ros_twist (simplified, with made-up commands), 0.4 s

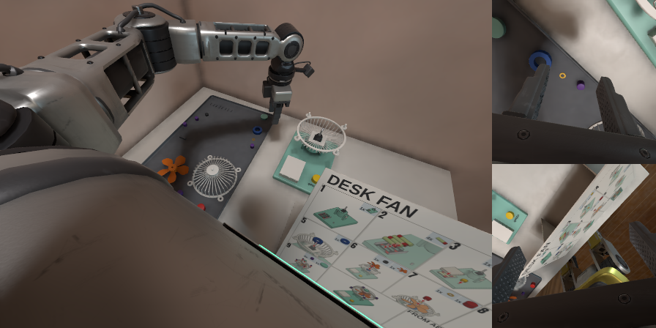R 325 -270 456, 0 0 -100, -58 -82 0, 110. L 523 192 137, 2 1 -100, -80 -60 -2, 51. Base. Head 32 57. Camera 99 37 512, 46 29 -84, 53 -85 0

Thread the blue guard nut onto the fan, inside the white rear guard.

right_twist: {linear: {x: 0.000, y: 0.000, z: 0.000}, angular: {x: 0.00, y: 0.00, z: 0.00}}
right_gripper: {position: 0.110}
left_twist: {linear: {x: 0.040, y: 0.135, z: -0.168}, angular: {x: -0.01, y: 0.03, z: 0.49}}
left_gripper: {position: 0.051}
cmd_vel: {linear: {x: 0.000, y: 0.000}, angular: {z: 0.000}}
head: {pan: 0.00, tilt: 0.00}
